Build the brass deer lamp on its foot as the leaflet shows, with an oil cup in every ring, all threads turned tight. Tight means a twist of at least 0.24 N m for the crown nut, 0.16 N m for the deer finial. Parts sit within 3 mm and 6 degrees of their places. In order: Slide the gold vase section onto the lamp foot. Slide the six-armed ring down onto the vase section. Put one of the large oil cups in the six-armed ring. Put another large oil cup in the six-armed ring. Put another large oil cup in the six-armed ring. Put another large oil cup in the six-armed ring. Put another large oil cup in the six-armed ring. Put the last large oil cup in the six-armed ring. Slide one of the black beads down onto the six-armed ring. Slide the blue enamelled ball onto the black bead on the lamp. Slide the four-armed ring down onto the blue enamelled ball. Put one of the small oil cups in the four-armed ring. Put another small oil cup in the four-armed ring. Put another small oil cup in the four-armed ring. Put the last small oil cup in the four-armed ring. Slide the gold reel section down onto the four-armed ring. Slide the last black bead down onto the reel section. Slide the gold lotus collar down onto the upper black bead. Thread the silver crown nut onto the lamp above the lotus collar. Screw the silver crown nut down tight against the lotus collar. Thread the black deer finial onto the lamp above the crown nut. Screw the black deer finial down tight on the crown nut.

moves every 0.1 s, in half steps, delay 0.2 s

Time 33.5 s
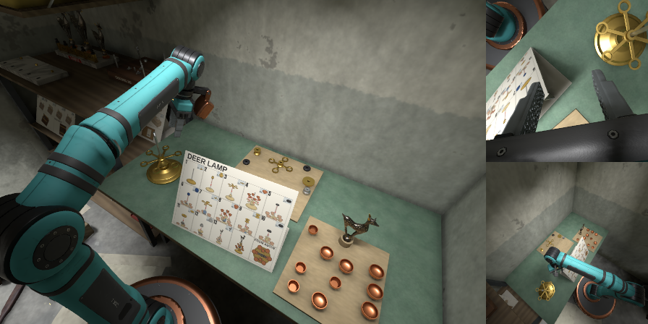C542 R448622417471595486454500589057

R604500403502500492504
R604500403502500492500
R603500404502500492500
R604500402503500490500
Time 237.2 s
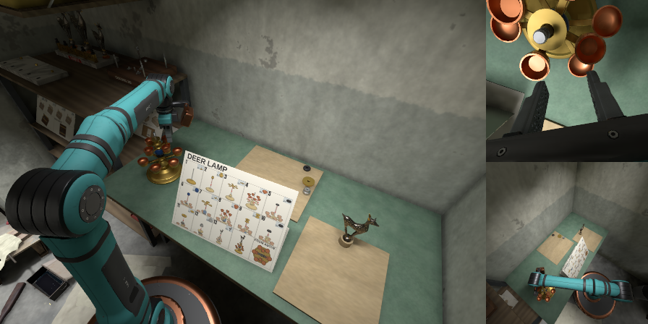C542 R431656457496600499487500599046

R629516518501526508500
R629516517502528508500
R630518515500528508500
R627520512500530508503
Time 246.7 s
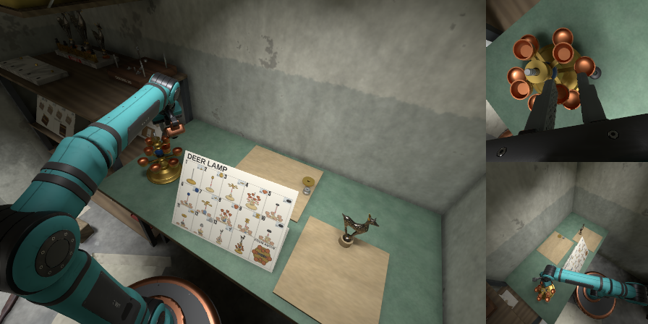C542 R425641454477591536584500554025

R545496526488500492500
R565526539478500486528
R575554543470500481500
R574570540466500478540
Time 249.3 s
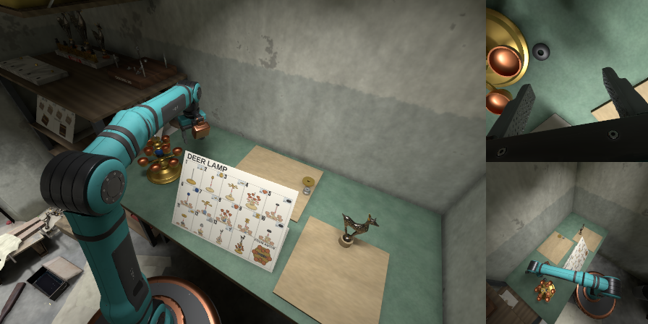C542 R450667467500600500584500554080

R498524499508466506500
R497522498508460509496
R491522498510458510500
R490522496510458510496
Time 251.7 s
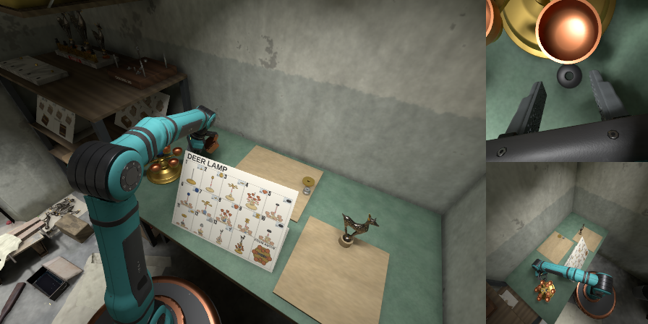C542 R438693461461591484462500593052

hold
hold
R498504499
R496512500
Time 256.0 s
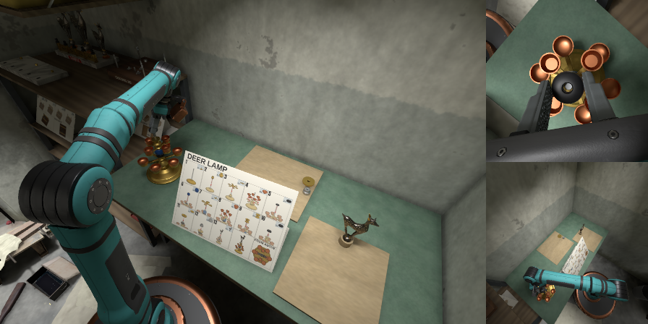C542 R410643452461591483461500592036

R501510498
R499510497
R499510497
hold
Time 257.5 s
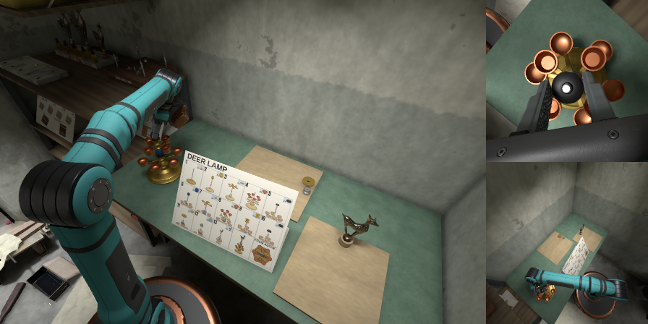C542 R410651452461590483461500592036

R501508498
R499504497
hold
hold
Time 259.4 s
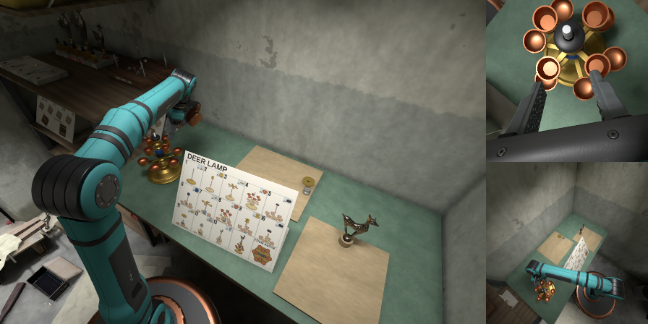C542 R430650455464592483458500591052

R640512494504490491505
R639516489505488489500
R640518487506490489504
R638522483506488489500
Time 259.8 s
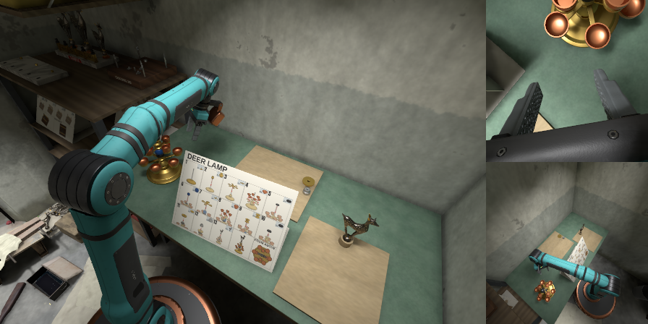C542 R452652455468593484453500588061

R640526484506488490505
R637526482507488488500
R637528482506488487500
R635530481506488487500
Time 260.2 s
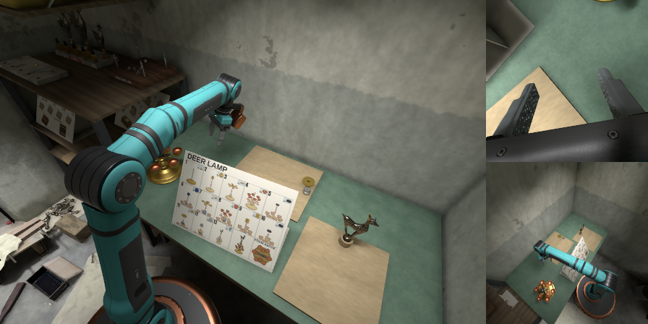C542 R479657452476596486447499585070

R636532481506488487500
R636532478508488488500
R634534480508488489500
R633536478508488489500
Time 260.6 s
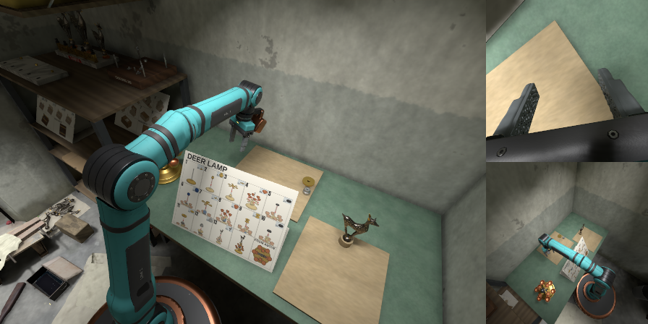C542 R500662449482598487442500581070

R633536478508488489500
R633538477507488488500
R633538477507488488500
R630542476506488490500
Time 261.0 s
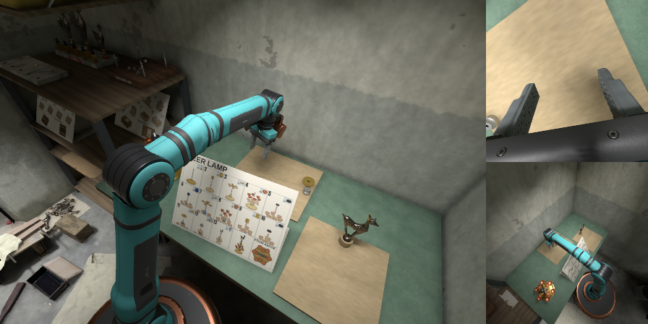C542 R527669445489599492435499576070

R630542476508488491500
R628544476508490491500
R627546476508490491500
R626548474506492491500
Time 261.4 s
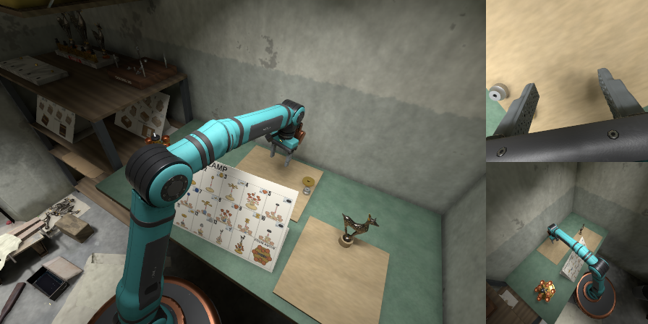C542 R550677441494600495430499572070

R623550476506492492500
R611550476504492493500
R592548481506494494500
R566540485
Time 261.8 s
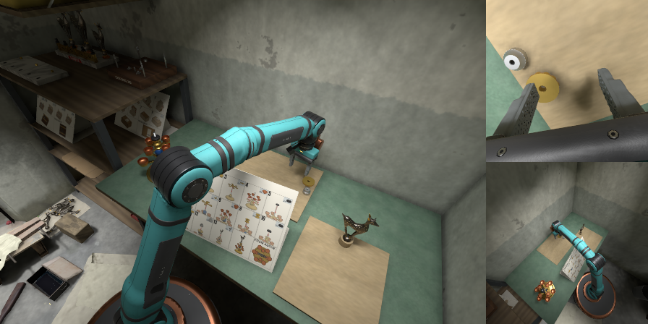C542 R572686437498600499427500568070

R540532491
R517516495500498497500
hold
hold
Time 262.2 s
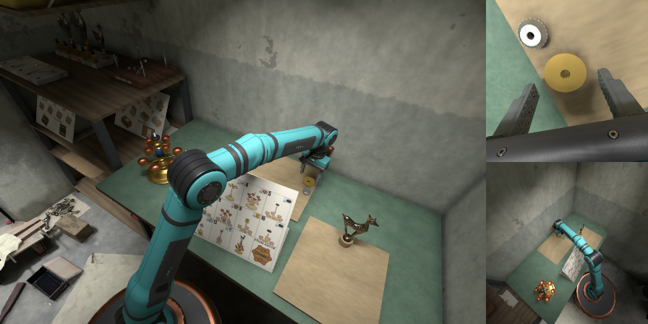C542 R581692435499600500426499567070

hold
R499498499
hold
R499502499
R497508500
R497518500
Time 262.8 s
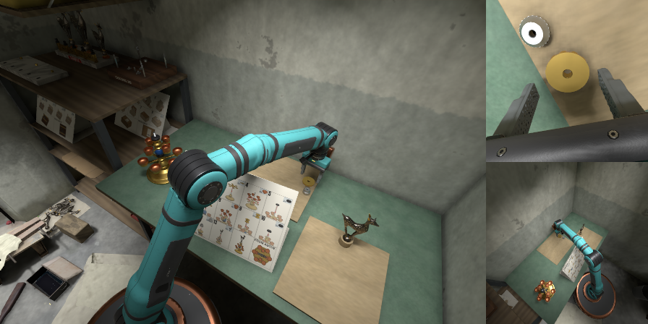C542 R581693435500600500425500567070

R497528497
R497532497
R497528497
R497520500
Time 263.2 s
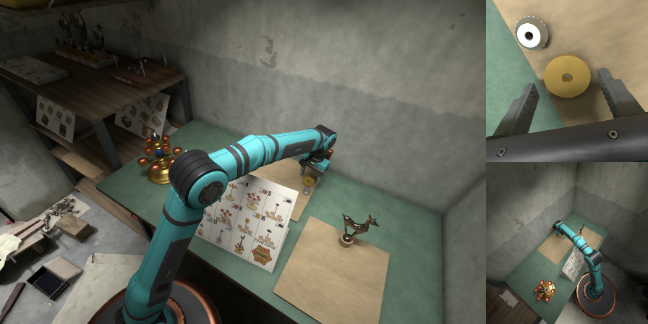C542 R581697435500600500425500567070

R497512500
hold
R497500497
hold
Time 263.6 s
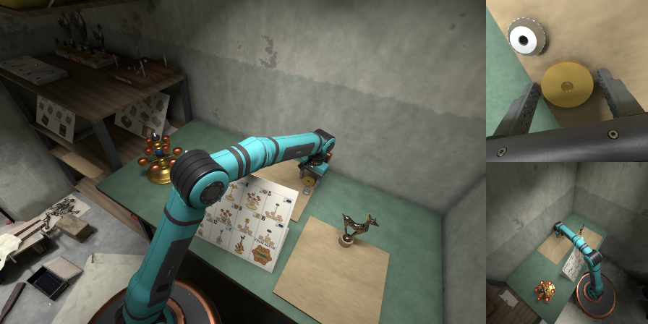C542 R581701435500600500425500567070

R499496499500500500473
hold
hold
hold
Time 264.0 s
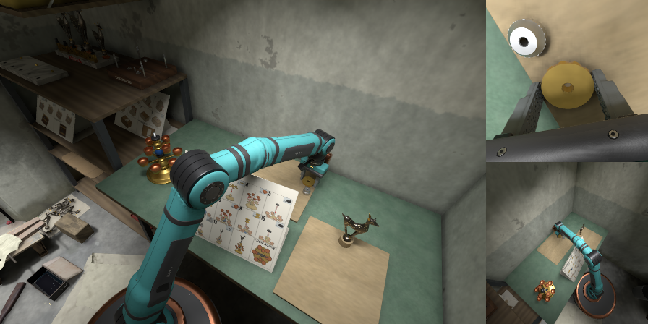C542 R581701435500600500425500567055

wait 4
R496496498
hold
hold
R497488500
R496478498
R489458499
R476440500
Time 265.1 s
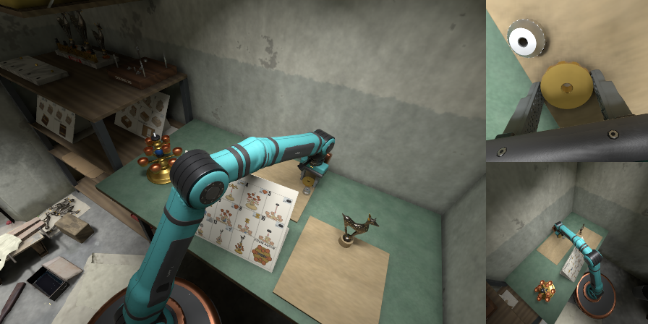C542 R581700435500600500425500567055

R452420503
R427408506
R405404507
R392412511
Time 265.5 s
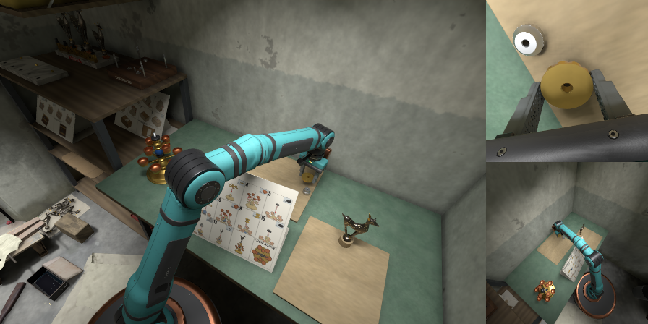C542 R576691436500600500425500566055

R383424510
R379430511
R376436511
R373440511
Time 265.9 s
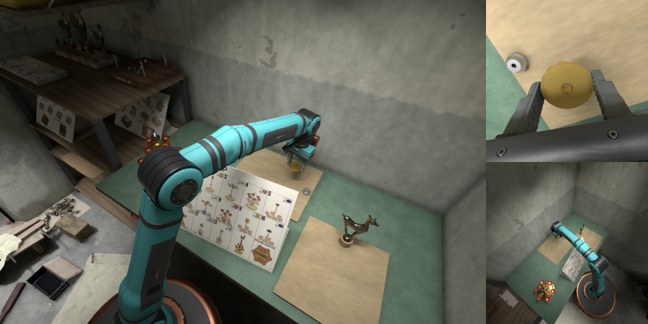C542 R557676438500600500425500566055

R372444510
R370448511
R369450512
R369452512
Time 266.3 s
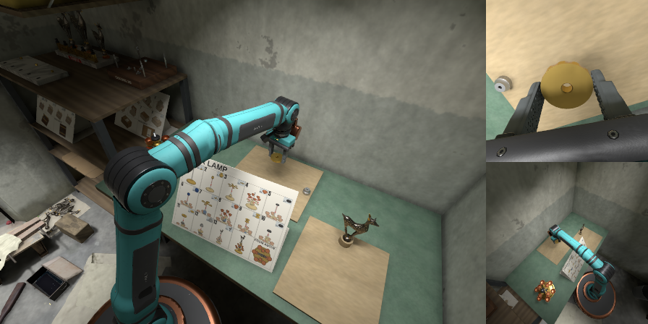C542 R535666440500600500425500566055

R369454512
R366458512501502501500
R366460512
R365460511
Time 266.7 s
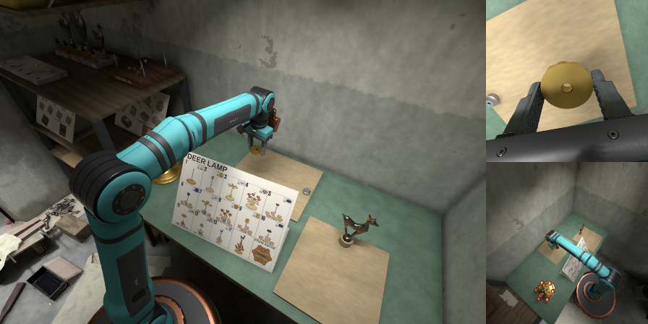C542 R513659442500600500425500567055

R366462513
R366462513
R366466513
R365468512
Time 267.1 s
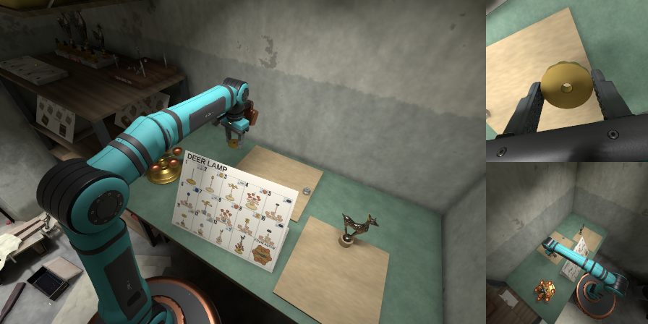C542 R492653444500600500426500567055

R363470513
R363470513
R363472513
R363474513
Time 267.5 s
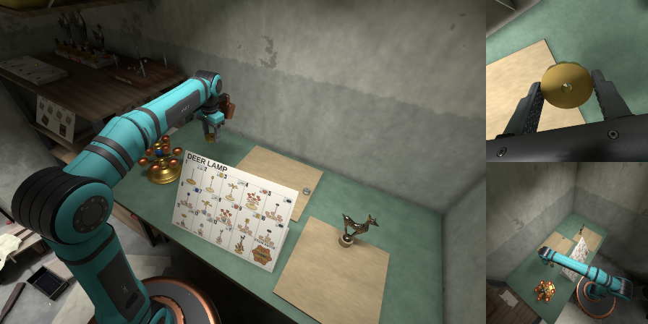C542 R469648446500600500426500567055

R363476513
R363478513
R363480513
R365484512
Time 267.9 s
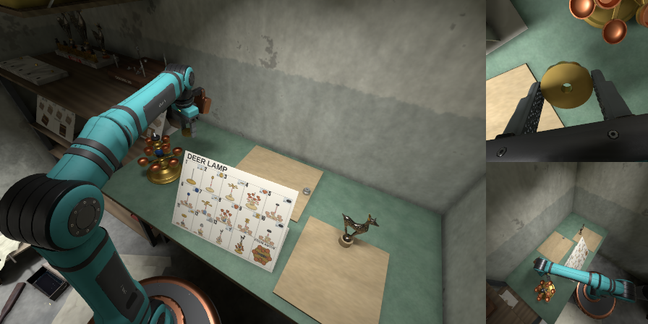C542 R443643449501600500426500567055

R375490511
R393498510
R423506508
R450510505
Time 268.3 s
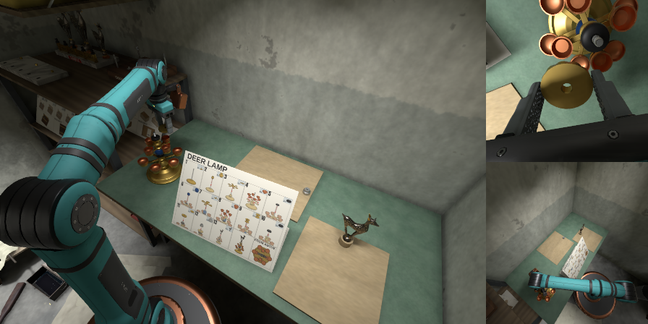C542 R422641451501600500426500567055

R474508502
hold
hold
hold
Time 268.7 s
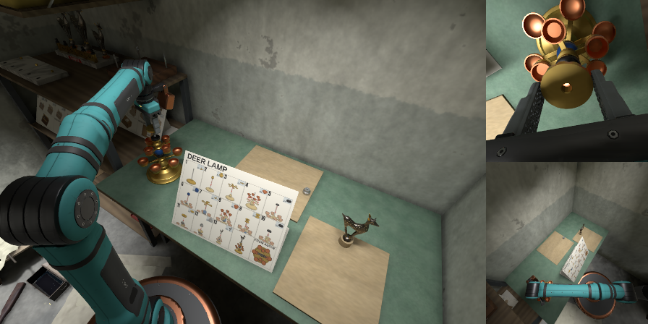C542 R411643452500600500426500567055

hold
hold
R503498497
hold
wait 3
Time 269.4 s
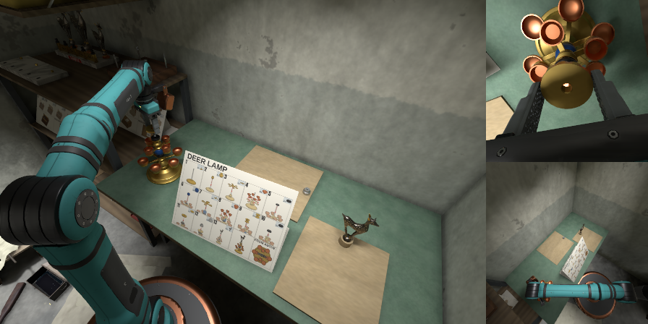C542 R411643452500600500426500567055

R501500499
R501506499
R501510499
R501510499
R501508499
hold
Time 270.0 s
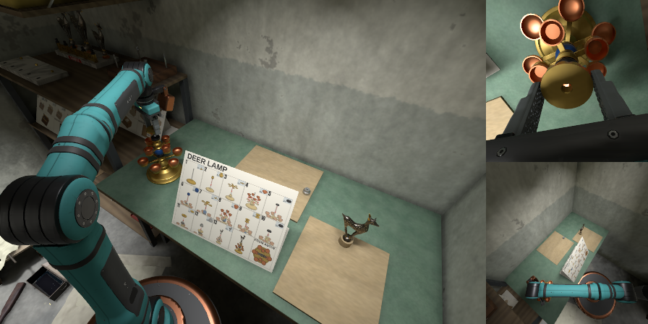C542 R411645452500600500426500567055

R500500497
hold
hold
hold
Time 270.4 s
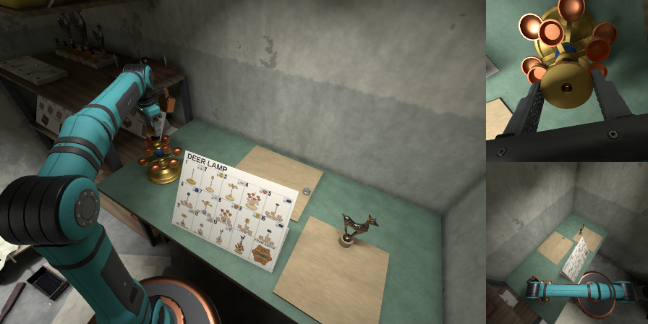C542 R411646452500600500426500567055

R500502497
R500508497
R501516499
R501518499
R501516499
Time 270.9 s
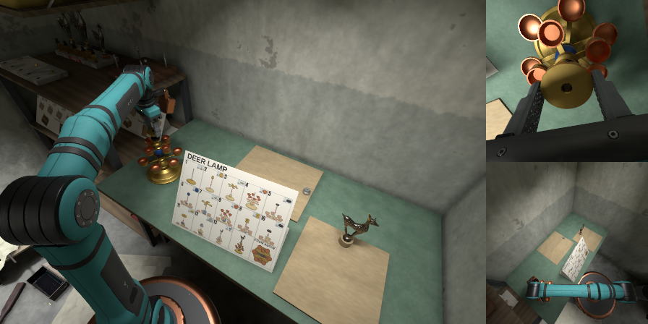C542 R411648452500600500426500567055

R500508497
hold
hold
hold
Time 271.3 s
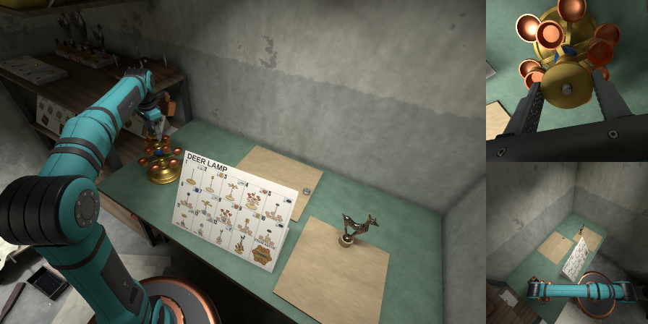C542 R411651452500600500426500567055

R500498497500500500511
hold
hold
R501498499
hold
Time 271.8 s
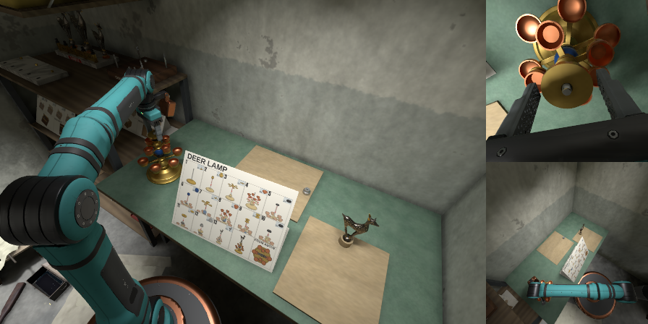C542 R411651452500600500426500567066

hold
R501492499
R503482497
R513464499500498500500
R528450499500494500500
R561446502500486500500
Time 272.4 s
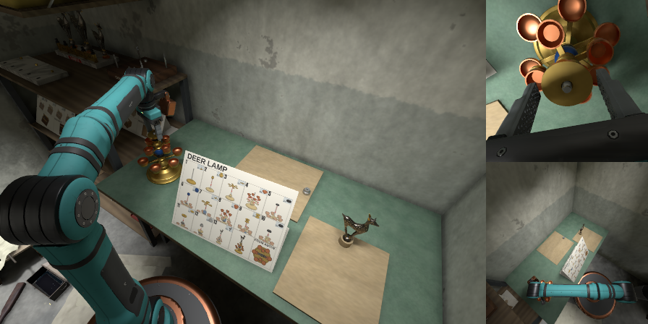C542 R412648452500600500426500567066

R592452501500478500497
R619468501500472500500
R631482499500468500496
R637498495499466498500
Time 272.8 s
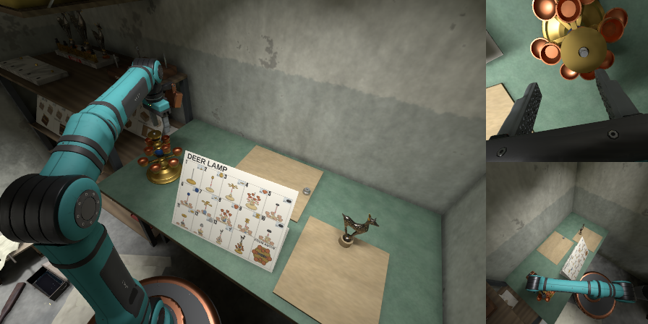C542 R425640453499600500419499558063

R636508493501464497497
R635516490501462497500
R632520487502460499497
R633524486499458498500
